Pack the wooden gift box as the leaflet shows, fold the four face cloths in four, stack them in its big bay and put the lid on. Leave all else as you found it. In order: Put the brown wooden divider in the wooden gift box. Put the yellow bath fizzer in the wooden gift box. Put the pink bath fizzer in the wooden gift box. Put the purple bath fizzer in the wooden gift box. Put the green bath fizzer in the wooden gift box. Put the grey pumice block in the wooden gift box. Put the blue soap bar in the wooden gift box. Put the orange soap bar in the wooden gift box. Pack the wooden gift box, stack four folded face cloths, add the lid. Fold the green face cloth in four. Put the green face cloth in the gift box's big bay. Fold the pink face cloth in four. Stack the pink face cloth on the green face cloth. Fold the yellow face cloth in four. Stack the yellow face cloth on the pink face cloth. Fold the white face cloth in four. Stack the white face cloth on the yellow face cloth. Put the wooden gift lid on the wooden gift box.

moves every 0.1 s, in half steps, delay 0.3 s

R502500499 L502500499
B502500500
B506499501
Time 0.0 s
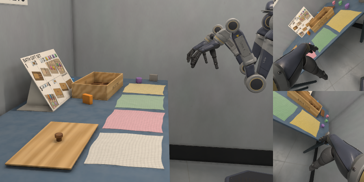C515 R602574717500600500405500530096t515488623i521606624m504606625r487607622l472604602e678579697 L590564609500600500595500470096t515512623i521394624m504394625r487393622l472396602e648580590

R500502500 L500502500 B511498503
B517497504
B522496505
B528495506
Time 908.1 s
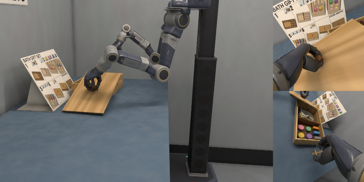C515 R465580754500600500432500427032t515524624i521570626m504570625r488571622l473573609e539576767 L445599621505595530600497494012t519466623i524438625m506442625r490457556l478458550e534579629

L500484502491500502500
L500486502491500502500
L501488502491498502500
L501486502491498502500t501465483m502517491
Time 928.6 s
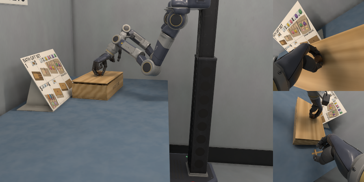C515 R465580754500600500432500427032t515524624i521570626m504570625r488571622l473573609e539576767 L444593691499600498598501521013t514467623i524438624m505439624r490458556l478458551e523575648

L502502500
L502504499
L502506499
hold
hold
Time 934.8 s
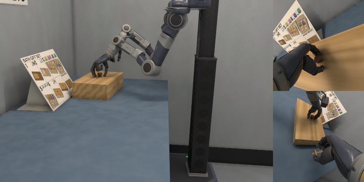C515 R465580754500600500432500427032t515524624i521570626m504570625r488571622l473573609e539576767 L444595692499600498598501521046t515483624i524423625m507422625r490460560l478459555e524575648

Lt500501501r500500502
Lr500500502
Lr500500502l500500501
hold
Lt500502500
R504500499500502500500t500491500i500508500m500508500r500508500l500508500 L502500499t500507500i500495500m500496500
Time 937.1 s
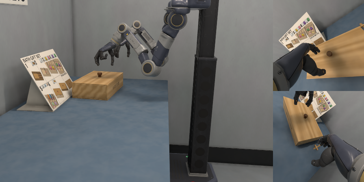C515 R478572755500600500412500452073t515503624i521592626m504591625r488592622l473592608e547579762 L455575683499600499600501507070t515496625i524411626m507411626r490460566l479461559e523575645

R527496492500512500500 L546494456500506500500
R526496494500514500500 L547496454498504500500
R526496494500514500500 L546498456499504498500
R526496494500514498500 L546498456500504498500
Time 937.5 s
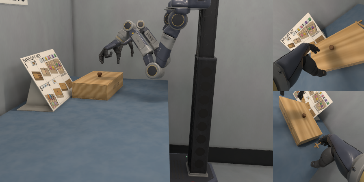C515 R483571753500600500408500462080t515500624i521594626m504594625r488595622l473592608e550581759 L463571674499600500600501500079t515500625i524406626m506406626r490460566l479461559e529578642

R526496494500514498500 L546496456500504500500
R526494494500514500500 L547496454500506500500
R522496495500512500500 L541498459
R517498496500510500500 L532500471498504500500
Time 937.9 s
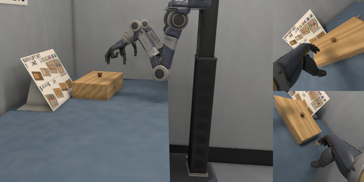C515 R489570752500600500404500472080t515500624i521594626m504594625r488595622l473592608e554582756 L474570665500600500600500497080t515501625i524406626m506406626r490460566l479461559e538581640

R511500497 L519500482
L508500492
hold
hold
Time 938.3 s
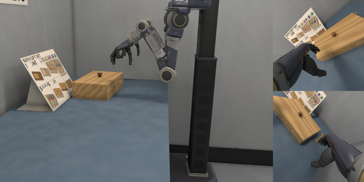C515 R493569751500600500402500481080t515500624i521594626m504594625r488595622l473592608e557582753 L481569657499600500600501493080t515501625i524406626m506406626r490460566l479461559e546582639

hold
hold
hold
hold
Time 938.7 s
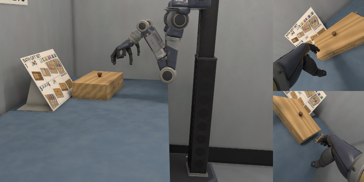C515 R493569751500600500402500480080t515500624i521594626m504594625r488595622l473592608e557582753 L482569656500600500600500493080t515501625i524406626m506406626r490460566l479461559e547582639

hold
hold
hold
hold
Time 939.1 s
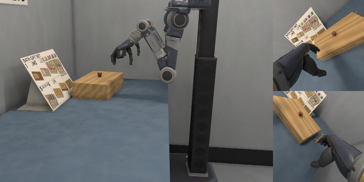C515 R493569751500600500402500480080t515500624i521594626m504594625r488595622l473592608e557582753 L482569656500600500600500493080t515501625i524406626m506406626r490460566l479461559e547582639

done
